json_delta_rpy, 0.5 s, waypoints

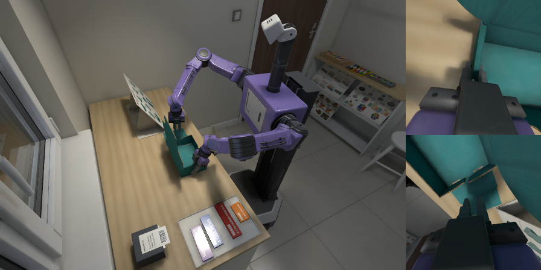R 510 -200 850, 1 0 -100, 98 -17 1, 17. L 479 70 766, 48 8 -87, 12 -99 -2, 13. Base. Camera 652 797 1746, -22 -70 -69, -96 28 2

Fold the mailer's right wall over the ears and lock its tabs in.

{"right": {"position": {"x": 8.5, "y": -63.2, "z": -6.3}, "rotation": {"roll": 0.1, "pitch": -0.1, "yaw": -28.9}}, "left": {"position": {"x": 0.3, "y": 0.6, "z": -1.4}, "rotation": {"roll": 1.1, "pitch": -0.1, "yaw": 0.1}, "grip": 0.00}}
